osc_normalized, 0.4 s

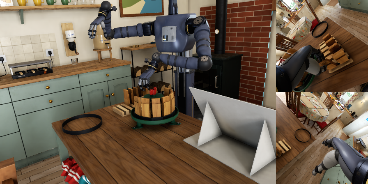R 531 -303 495, 0 0 -100, 100 0 0, 96, tips 15 -12 123, 21 106 124, 4 106 125, -13 107 122, -28 104 102. L 457 10 135, 0 0 -100, -96 27 0, 21, tips 15 -29 124, 23 -65 126, 6 -65 126, -10 -40 66, -21 -39 60. Base. Camera 1549 895 560, -72 -63 -30, -64 77 -7

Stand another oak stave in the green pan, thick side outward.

[0.000, 0.000, 0.000, 0.000, 0.000, 0.000, -1.00, 0.000, 0.000, 0.000, 0.000, 0.000, 0.000, 0.000, 0.000, 0.000, 0.000, 0.000, 0.000, 0.000, 0.000, 0.000, 0.002, 0.001, -0.018, 0.000, 0.000, 0.000, 0.77, -0.001, -0.034, 0.000, 0.000, 0.038, 0.000, 0.000, 0.038, 0.000, 0.000, 0.000, 0.000, 0.000, 0.000, 0.000, 0.000, 0.000, 0.000]
